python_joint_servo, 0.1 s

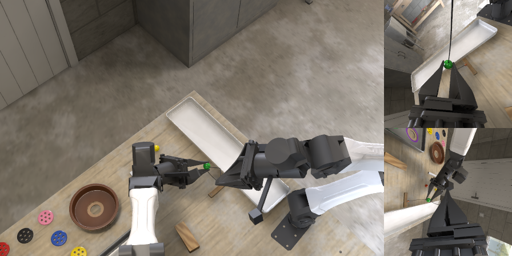R joints 48 -49 120 50 109 98, 237 -122 290, 78 39 -49, 42 26 87, 0. L joints 44 42 76 20 38 94, 334 -190 134, -25 -85 -46, -59 51 -62, 19. Camera 5 257 1281, 33 -39 -86, -75 -66 1
right.servo_j([0.845, -0.854, 2.102, 0.867, 1.899, 1.719])
right.gripper.move(0.000)
left.servo_j([0.770, 0.726, 1.333, 0.354, 0.668, 1.638])
left.gripper.move(0.019)

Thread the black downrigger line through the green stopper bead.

right.servo_j([0.723, -0.763, 1.949, 0.923, 1.823, 1.685])
left.servo_j([0.765, 0.775, 1.253, 0.439, 0.651, 1.722])
left.gripper.move(0.009)
